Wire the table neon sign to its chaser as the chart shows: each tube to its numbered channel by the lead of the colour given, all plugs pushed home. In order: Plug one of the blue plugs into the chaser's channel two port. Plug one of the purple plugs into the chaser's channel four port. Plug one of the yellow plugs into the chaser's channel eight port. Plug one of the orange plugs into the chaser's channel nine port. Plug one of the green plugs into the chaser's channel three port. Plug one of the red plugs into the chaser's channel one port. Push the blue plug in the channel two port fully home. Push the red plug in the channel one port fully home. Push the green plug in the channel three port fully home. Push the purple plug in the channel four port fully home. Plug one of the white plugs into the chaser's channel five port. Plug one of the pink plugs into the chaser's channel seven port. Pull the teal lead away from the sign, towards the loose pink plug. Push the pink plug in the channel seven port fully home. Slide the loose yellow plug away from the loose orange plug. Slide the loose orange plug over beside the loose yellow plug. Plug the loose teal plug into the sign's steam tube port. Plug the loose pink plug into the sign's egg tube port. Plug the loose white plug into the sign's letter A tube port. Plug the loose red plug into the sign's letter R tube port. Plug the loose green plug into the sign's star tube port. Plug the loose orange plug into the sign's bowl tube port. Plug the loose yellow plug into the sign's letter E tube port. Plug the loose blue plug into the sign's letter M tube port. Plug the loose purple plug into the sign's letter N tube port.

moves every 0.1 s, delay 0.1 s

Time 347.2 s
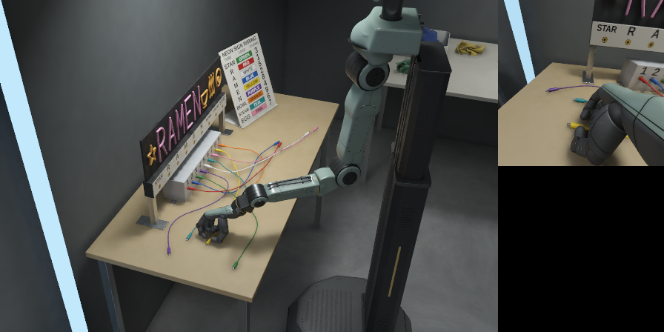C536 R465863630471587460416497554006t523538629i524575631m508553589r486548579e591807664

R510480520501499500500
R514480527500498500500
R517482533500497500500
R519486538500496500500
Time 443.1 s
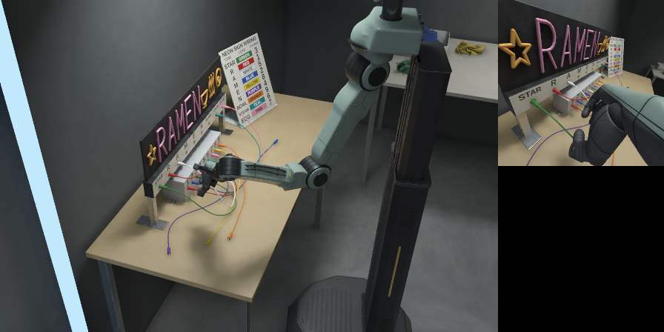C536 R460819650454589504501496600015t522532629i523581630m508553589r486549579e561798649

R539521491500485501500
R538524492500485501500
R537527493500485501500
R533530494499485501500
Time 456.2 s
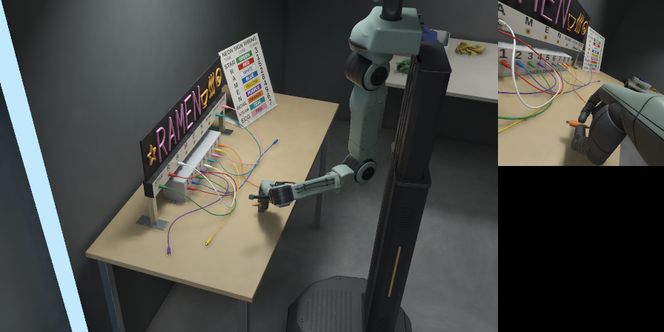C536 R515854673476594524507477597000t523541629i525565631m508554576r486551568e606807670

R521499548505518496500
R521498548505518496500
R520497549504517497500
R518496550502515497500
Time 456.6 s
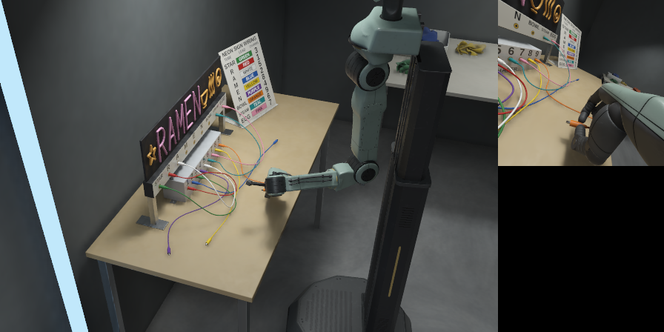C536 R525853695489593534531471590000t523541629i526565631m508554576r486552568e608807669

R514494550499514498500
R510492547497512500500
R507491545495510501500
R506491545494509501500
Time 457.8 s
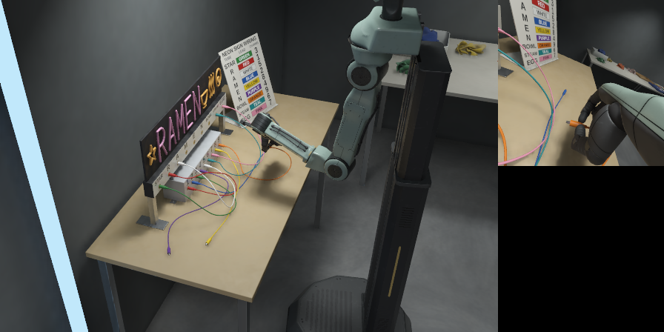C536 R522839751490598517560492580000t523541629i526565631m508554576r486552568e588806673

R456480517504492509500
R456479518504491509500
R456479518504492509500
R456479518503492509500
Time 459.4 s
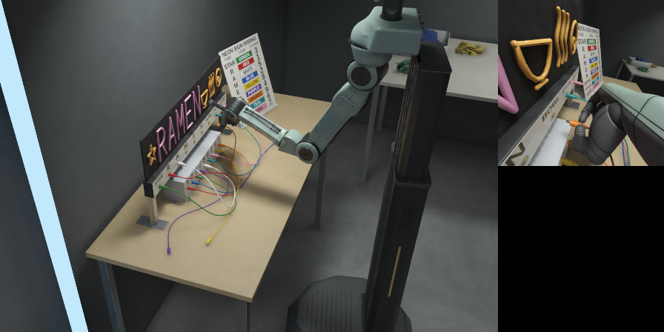C536 R473825769459589520538496592000t524541629i525565631m508554576r486552568e562798688

Rt500503499
hold
hold
R498500501
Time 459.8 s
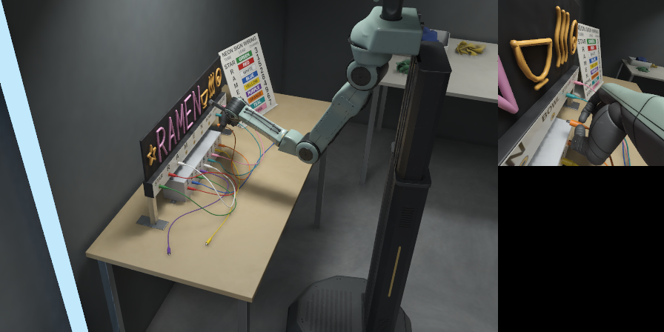C536 R473825770459589520538497592000t524541629i525565631m508554578r487551569e562798688

R495500502
R490500504500500499500
R487500505
R488499505500499499500
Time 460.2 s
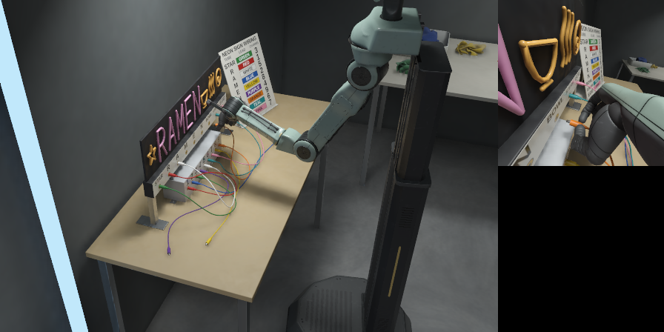C536 R470825771460589520538496592000t524541629i525565631m508554578r487551570e559797689

R490500504
R492499503
R495499501
R497500501
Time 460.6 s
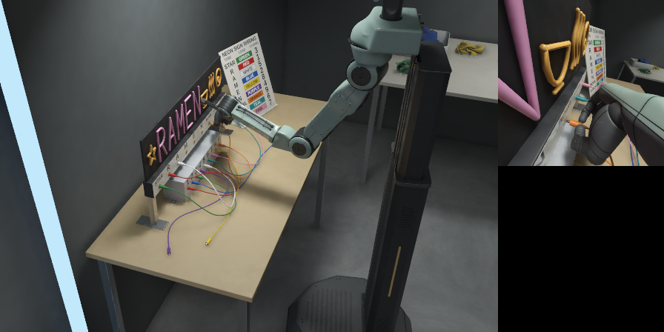C536 R466825772461590520537496593000t524541629i525565631m508554578r487551570e555794691

R498500501
R498499501
Rt500504498m500500501
R499500500i501496498m500499500
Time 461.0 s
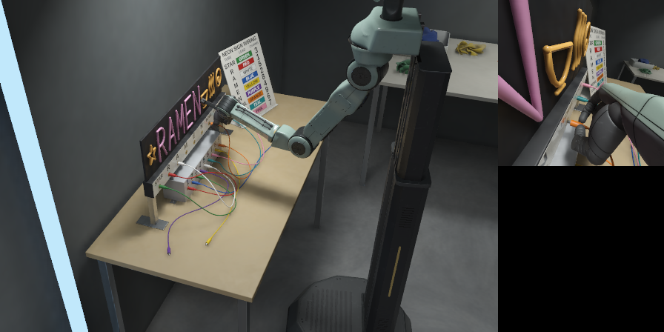C536 R465825773461590520537496593000t523541629i525566631m508554578r487551570e555794691

Rt501505498i501495498m500500499r500500499
Rt501507497i501493496
Rt502513494i502488493m500501500
R499500500t502516492i503485490
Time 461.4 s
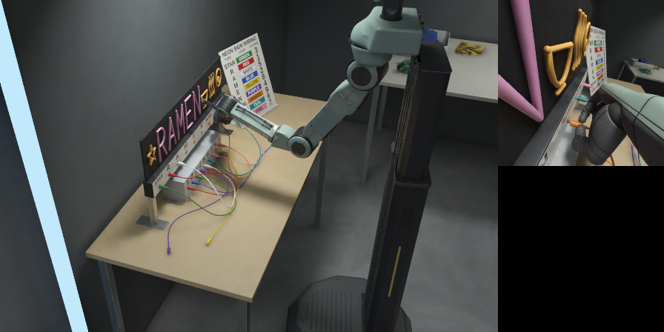C536 R465825773460590520537496593000t523541628i525566631m508554577r487551569e554794691

R498499500t502513494i503488493m500500499r500501499
R497499500
R495499500t502514493i501485491
R493500499t503516492i496484489
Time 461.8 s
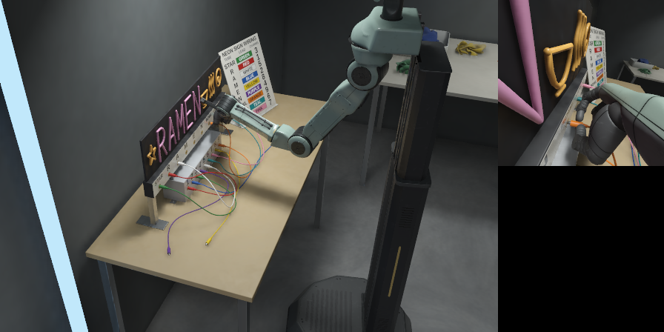C536 R465825773461590520538496593000t522542629i533565631m508554576r486552568e554793691

R492501499t505517490i497482487
R493500500t506519489i502481486
R493499502
R493499503t505520489i504480487
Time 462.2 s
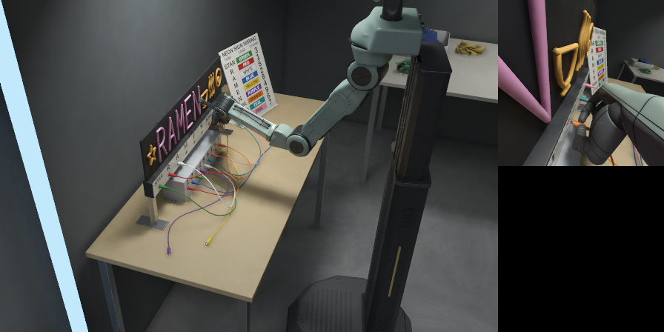C536 R463825773461590520537496593000t522542629i525566631m508554576r486552568e553792692

hold
R495499502500500500500
R497499501
R499499500
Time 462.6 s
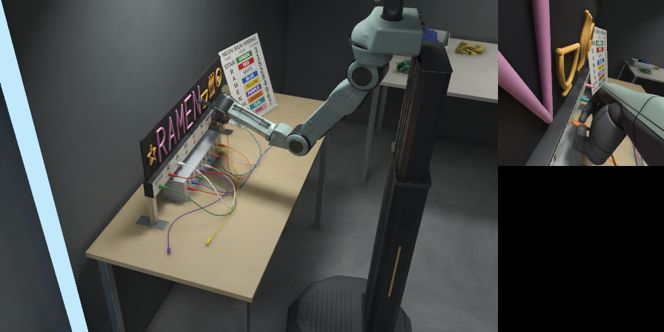C536 R463825773461590519537496593000t521542629i525566632m508554576r486552568e552792692

hold
hold
R499499501
hold
R498498502
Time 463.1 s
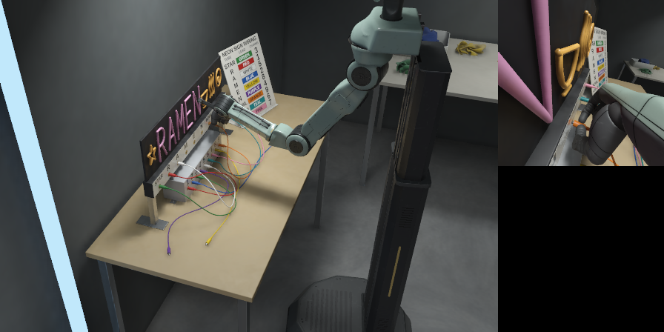C536 R463825773461590519537496593000t522542629i525565632m508554576r486552568e552792692

R496498503
R494498503
R493498503
R493499503
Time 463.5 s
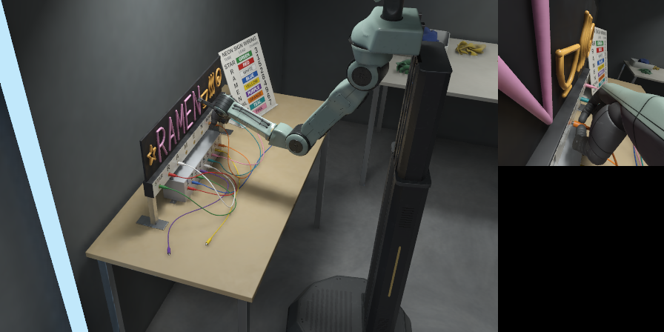C536 R463825773461590519537496593000t521542629i525566632m508554576r486552568e552792692

hold
R493499502
hold
hold
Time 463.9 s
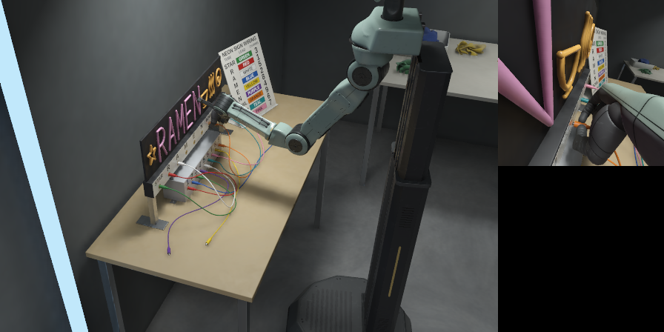C536 R462825773461590519537496593000t521542628i525566632m508554576r486552568e551791693

hold
R497499501
hold
Rt504514493i503485490
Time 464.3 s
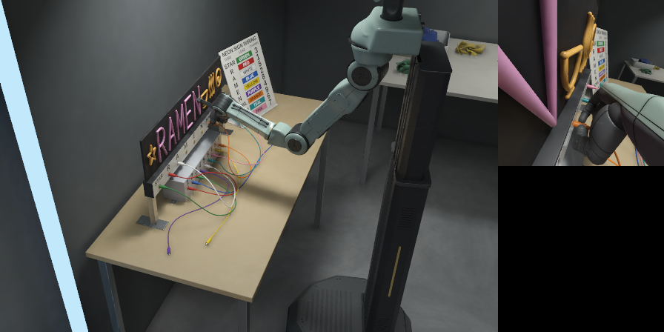C536 R462825774461590519537496593000t521542629i525566632m508554576r486552568e551791693

Rt501504498i501495497
R498500501t500499500i500501500
R499500501
R500500500t500499500
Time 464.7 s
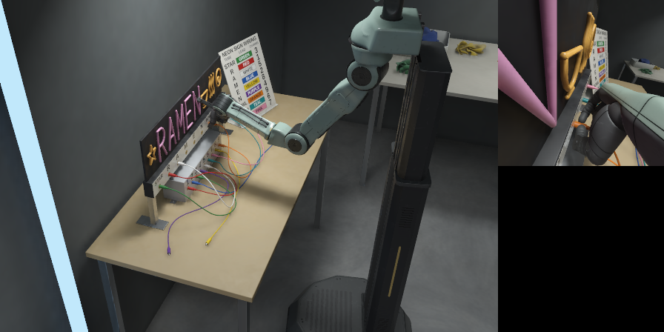C536 R461825774461590520537496593000t521541629i525566632m508554576r486552568e551791693

R501499499t500499500i499502500
R501497499t500496500i499504500
R501494500t501493500i499509499m500499504r500498504
R502491499t501490502i499511499m500500507r500497507
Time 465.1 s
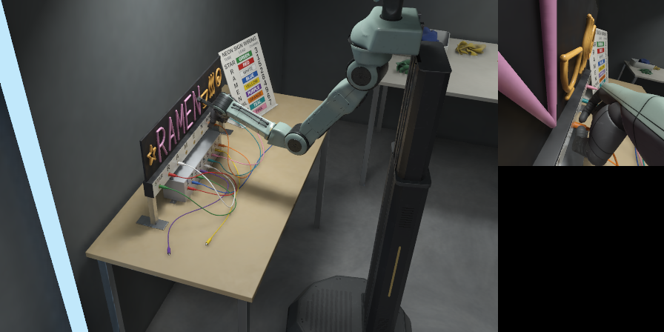C536 R462824774461590519537496593004t521539628i524569632m508554576r487552568e551791693

R506487496t501491502i499510499m500500507r500497508
R510486491500499500500t500496500m500500507r500499507
R513488481500498500500m500499506r500500505
R512491471500496500500t500502499m500499505r500500503
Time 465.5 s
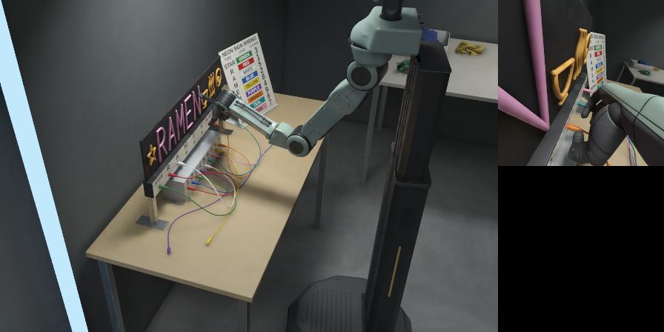C536 R465818771460590519536496593018t522530630i523581631m508553585r487549577e553792692

R508496461500494500500
R505499455500494500500
R502501451500493500500
R501501449500492501500
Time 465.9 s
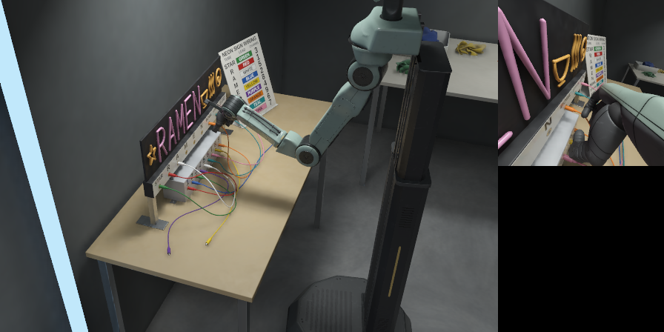C536 R468816753459590516528496596016t522532629i523581631m508552589r487548579e561798683

R501501450500493501500
R502501450499493500500
R502501449499492500500
R501501449499492500500
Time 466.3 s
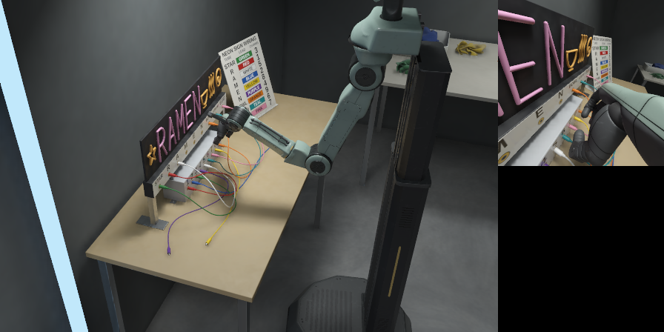C536 R469816730456589512518496598016t522532629i523581631m508552589r487548579e569802675

R501501450499492500500
R501501450500492501500
R501501449500492501500
R501501449499492500500
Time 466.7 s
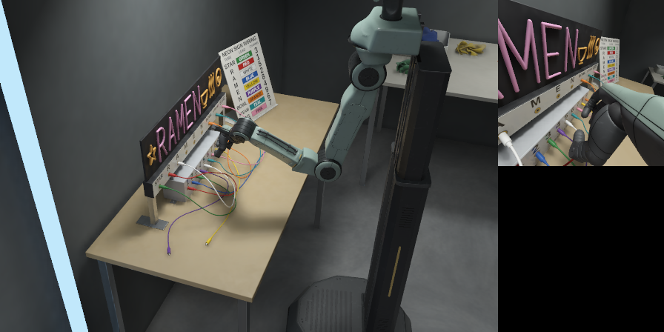C536 R470817708454589507506495600016t522532629i523581631m508552589r487548579e576805669

R501501449499493500500
R501502450499493500500
R500504450499492501500
R500506449499492501500
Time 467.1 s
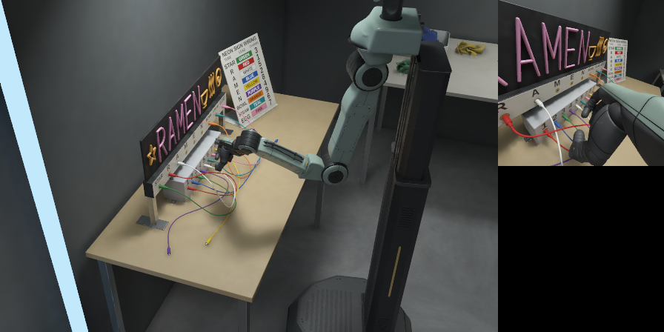C536 R471817685453588502496495600016t522532629i523581631m508552589r487548579e580805664

R501508449499492500500
R501510450499492500500
R501512450499492500500
R501515451499492500500
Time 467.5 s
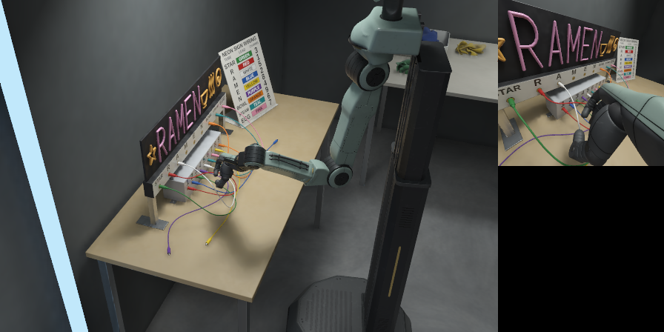C536 R471821663453588496484496599016t522532629i523581631m508552589r487548579e583806661

R501520456499491501500
R501526461499491501500
R500535468499492500500
R500542475499492500500
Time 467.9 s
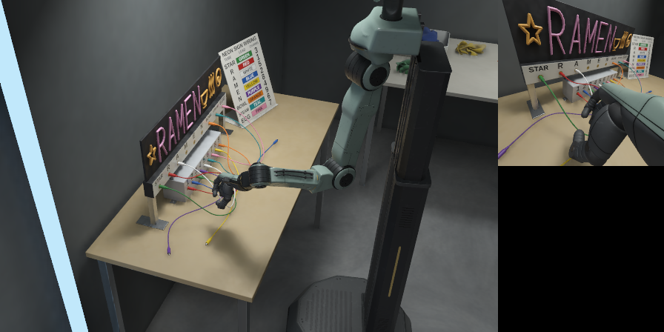C536 R472831644453588490472496596016t522532629i523581631m508552589r487548579e585806659

R499545479499493501500
R498544482499494501500
R497537486499495500500
R495529490499497500500
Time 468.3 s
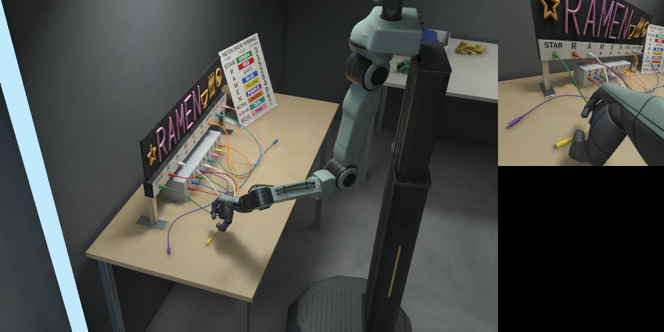C536 R472850635454587486463496593016t522532629i523581631m508552589r487548579e587806659

R495519494
R496511498
R498505500500499500500
hold
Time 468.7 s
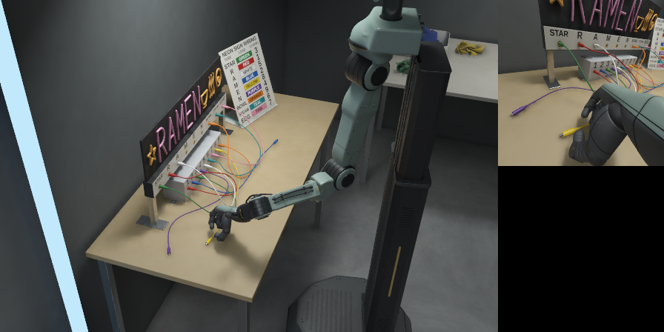C536 R469857632454587484462496592016t522532629i523581631m508552589r487548579e586806658

hold
hold
R498502499
R496504497
R493507495
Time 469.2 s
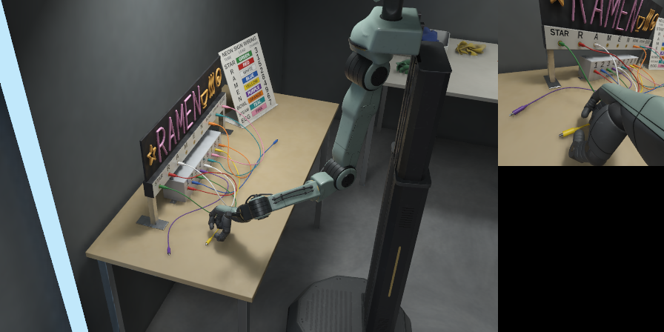C536 R469858632454587484461496592016t522532629i523581631m508552589r487548579e585806658

R491509494
R491510495
R493511496
R496509498
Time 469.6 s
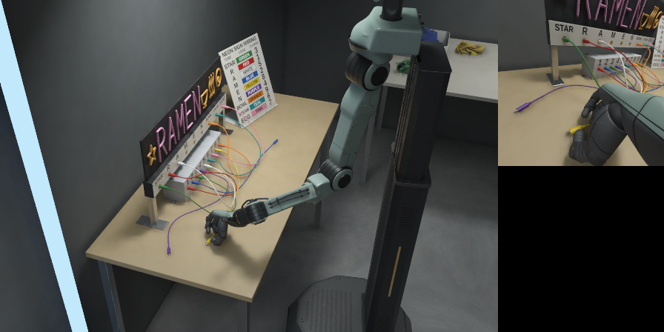C536 R466861630454587484461496592016t522532629i523581631m508552589r487548579e581805656

R499508500
R500506500
R501504500
hold
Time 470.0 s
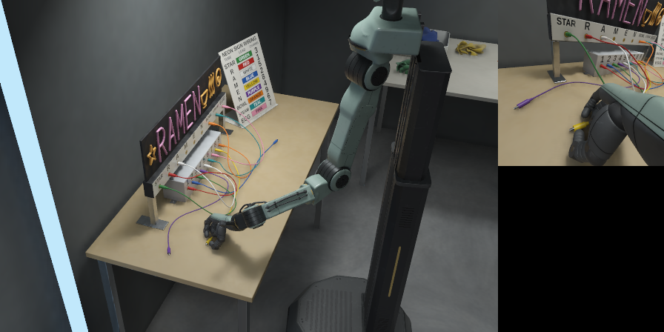C536 R465865630454587484461496592015t522532629i523581631m508552589r487548579e580805655

hold
hold
hold
Rt499502500i500496499
Rt500504500i501494499
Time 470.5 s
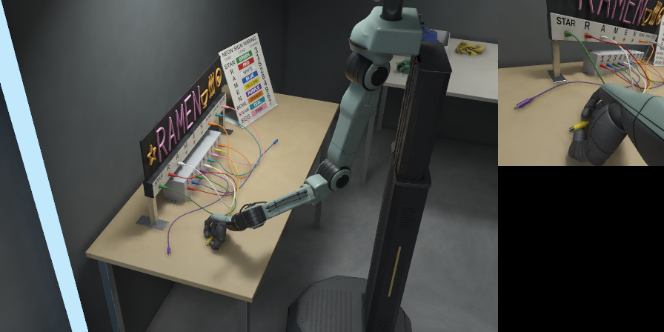C536 R465865629454587484461496592015t523532628i523581631m508552589r487548579e580805655

hold
Rt499503500i500495500
Ri500496501
Rt499502501i501496501
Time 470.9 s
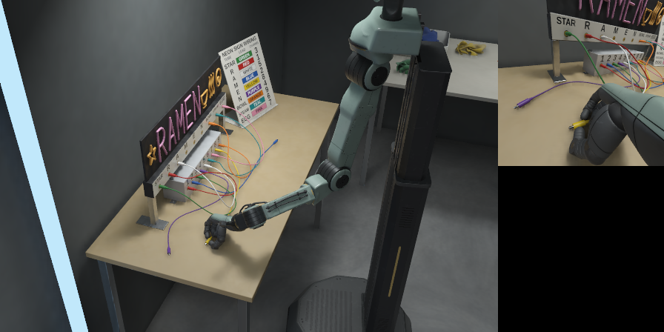C536 R465865629454587484461496592008t523536628i524574630m508552589r487548579e580805655

Rt499503501i501495500
Rt499503500i500500499
Rt499504500
Rt499500499i500498499
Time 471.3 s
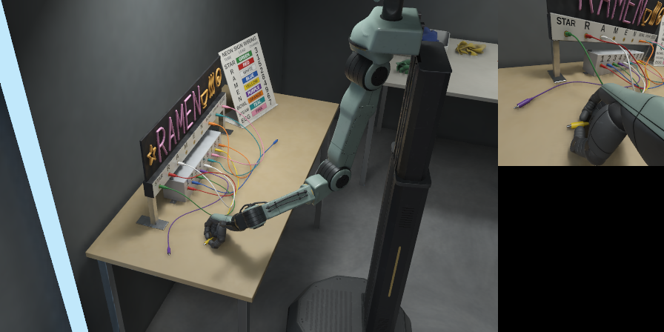C536 R465865629454587484461496592004t523539629i524571630m508552589r487548579e580805655

Rt500502498i501494498m500500497r500500498
Rt500504497i501491497m500500496r500500496
Rt500506498i501492497
Rt500504499i501495498m500500496r500500497
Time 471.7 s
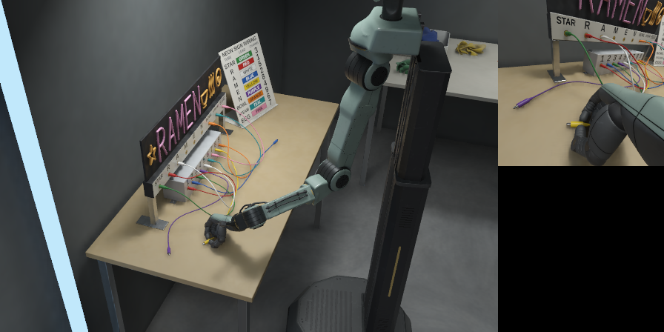C536 R465865630454587484461496592000t523540627i525567629m508552586r487548576e580805655

Rt500502500i501497500m500500496r500500497
Ri500498500m500500496r500500497
Ri500497500m500500496r500501497
Rt499504499i500496499m500500496r500501497
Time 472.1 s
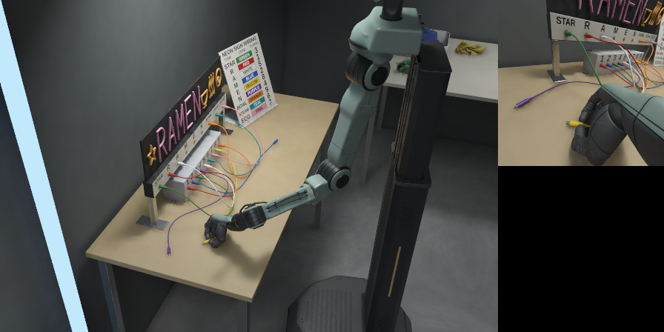C536 R465865630454587484461496592000t523541628i525566630m508552581r487549573e580805655

Rt500505499i501495498r500501497
Rt500508497i501492496m500501498r500501498
Rt501512495i502488494r500501498
R499501500t501513494m500501499r500502498
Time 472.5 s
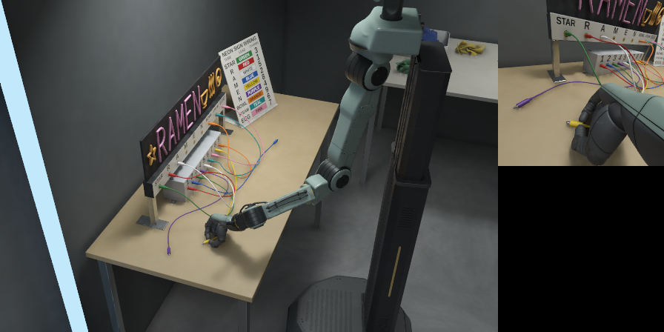C536 R465865630454587484461496592000t523541628i525566630m508553578r487550569e580805655

Ri503487493m500501499
Rt501514494
hold
hold
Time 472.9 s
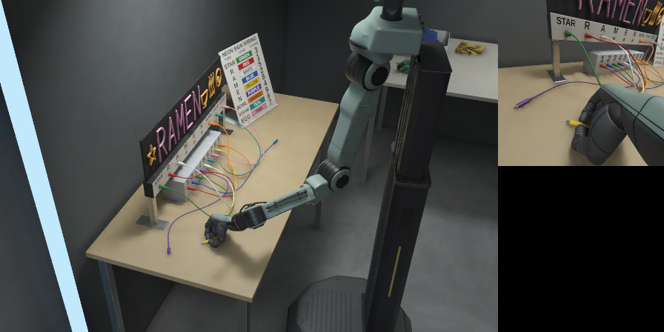C536 R465865630454587484461496592000t523541628i525566631m508554576r487552568e580805655

R500499500t500512494i502488493m500500499
R502496501t500511495i502489494
R507492503500501500500t500507497i502492496
R513489505501502500500t499504498i501495498
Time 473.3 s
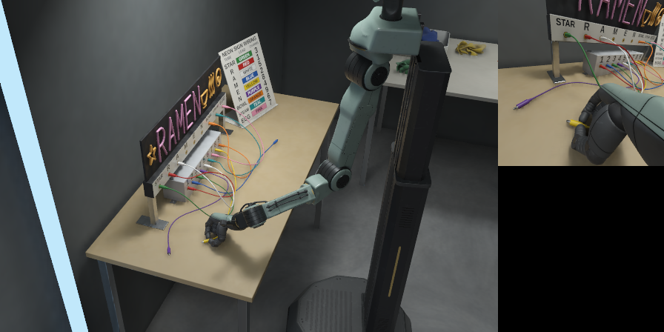C536 R466864630454587484461496592000t523542629i525566631m508554576r487552568e581805655

R522487509504504499500
R531488513506505499500
R538490515507506499500t500506498i501494497
R543491517507507499500t500507497i501493496
